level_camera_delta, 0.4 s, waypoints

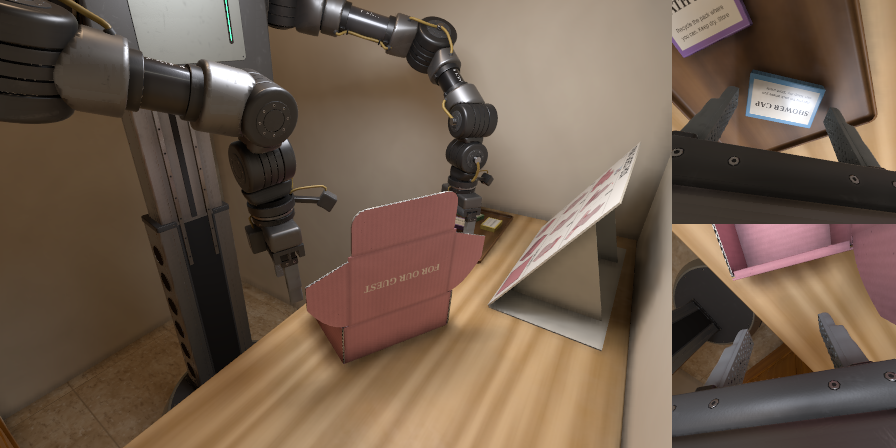R -91 354 504, 8 100 4, 41 0 -91, 70. L 295 456 845, -1 100 0, 25 1 -97, 91. Base. Camera 488, -1 45 90, 100 3 0

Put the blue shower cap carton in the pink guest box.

R500499500500500500500 L499512500499501500500 B500500500
